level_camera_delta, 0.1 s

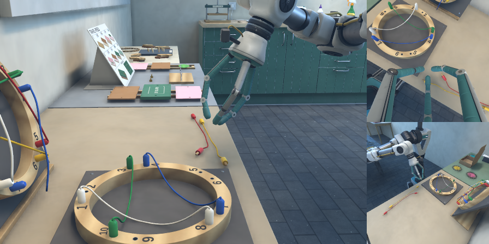R 72 257 780, -43 89 -14, -8 12 99, 22, tips 0 -18 199, 15 9 199, -15 9 199. Base. Camera 1145, 0 32 95, 100 0 0

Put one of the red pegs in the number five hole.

R491519559479520484501t500501500i500500500m500500500
